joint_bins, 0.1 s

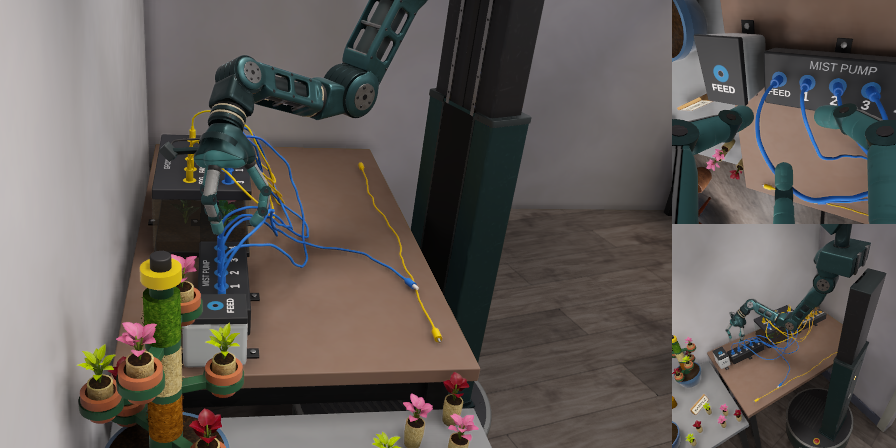R joints -13 23 87 33 -68 153, 553 202 966, 3 28 -96, -73 -65 -21, 64, tips 0 -39 153, 34 20 153, -37 21 152. Torso joints 782. Base. Camera 954 1228 1529, -46 -77 -45, -88 47 8

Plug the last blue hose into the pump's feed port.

126 119 139 134 129 117 84 128 132 128 125 126 128 132 126 128 128 128 128 128
